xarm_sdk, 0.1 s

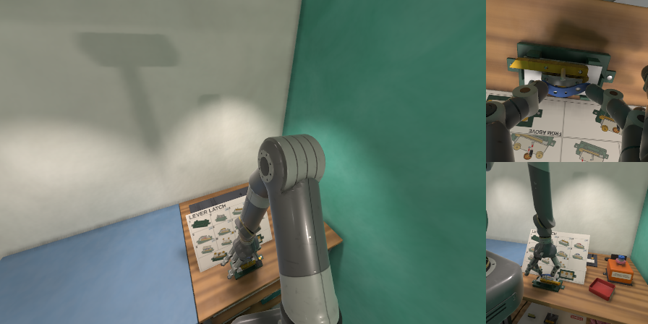R 410 73 86, 3 2 -100, -35 94 1, 47, tips 0 -36 176, 30 98 176, 0 34 178, -30 102 174. Base. Camera 27 144 906, 82 -13 -56, -15 -99 0
arm.set_servo_cartesian([410.5, 72.7, 85.8, 179.7, 2.2, -159.5])
arm.set_gripper_position(261)
arm.move_thumb(0.0, -35.9, 175.8)
arm.move_index(30.3, 97.8, 175.6)
arm.move_middle(0.0, 34.1, 178.3)
arm.move_ring(-30.3, 102.5, 173.7)
base.move(0.0, 0.0, 0.0)

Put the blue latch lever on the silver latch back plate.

arm.set_servo_cartesian([411.0, 72.2, 77.6, 179.7, 2.2, -159.2])
arm.set_gripper_position(177)
arm.move_thumb(0.0, -26.4, 173.7)
arm.move_index(30.3, 97.8, 175.7)
arm.move_middle(0.0, 19.2, 174.7)
arm.move_ring(-30.3, 107.1, 170.5)
